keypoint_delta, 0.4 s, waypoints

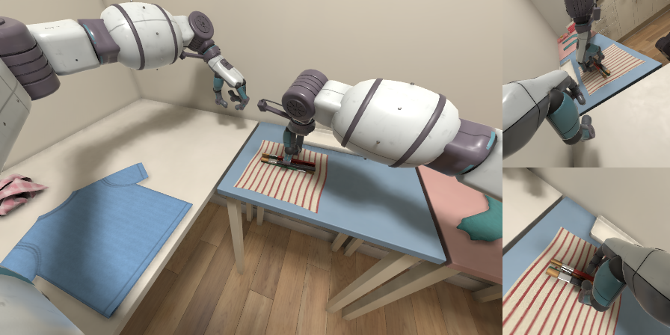R 126 421 469, -9 96 -25, 39 26 88, 8, tips 24 38 133, 26 79 136, 9 55 92. L -72 328 658, 0 100 0, -92 0 38, 15, tips 24 -33 134, 25 -83 135, 9 -54 93. Base. Camera 440, 0 69 72, 100 0 0

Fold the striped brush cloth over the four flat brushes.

R530468509523502501501502520t500495500i500505499m500500500 L602557457497499502505499498t500500500i500500500m500500500
